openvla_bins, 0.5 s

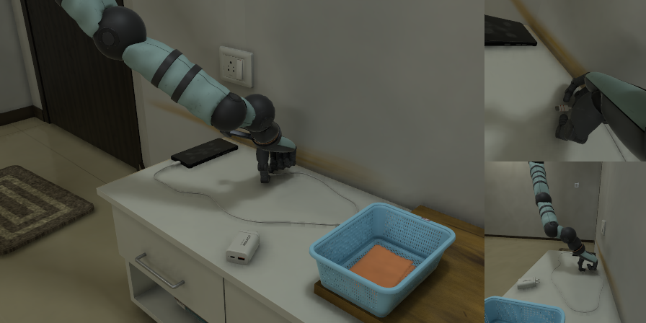R 68 39 1223, 3 90 44, 42 -41 81, 13, tips 16 27 108, 23 67 109, 5 43 74, -11 41 66, -27 38 59. Base. Camera 568, -2 -90 -44

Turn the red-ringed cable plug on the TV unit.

128 130 129 128 128 128 12 128 130 128 128 122 128 128 128 128 128 128 128 128 128 128 128 128 128
